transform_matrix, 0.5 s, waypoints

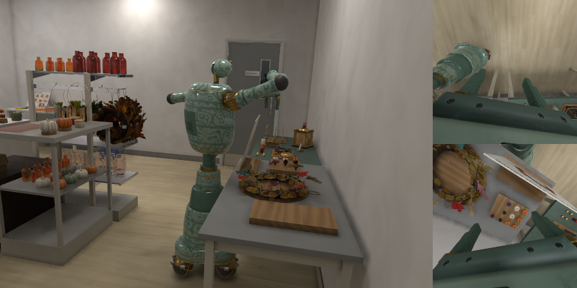R 360 -219 472, 2 0 -100, 1 100 0, 110. L 195 501 324, 0 0 -100, 83 55 0, 80. Base. Camera -1072 -1949 683, 49 85 -22, 87 -49 4
right matrix: -1.000 0.014 0.017 0.360 0.014 1.000 -0.001 -0.219 -0.017 -0.001 -1.000 0.472; gripper: 0.110
left matrix: -0.552 0.834 0.001 0.195 0.834 0.552 -0.003 0.501 -0.003 -0.001 -1.000 0.324; gripper: 0.080
base: 0.000 0.000 0.000

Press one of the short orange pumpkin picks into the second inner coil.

right matrix: -0.935 0.284 0.212 0.465 0.276 0.959 -0.063 -0.231 -0.222 0.000 -0.975 0.351; gripper: 0.070
left matrix: -0.552 0.834 0.000 0.196 0.834 0.552 -0.002 0.500 -0.002 -0.001 -1.000 0.324
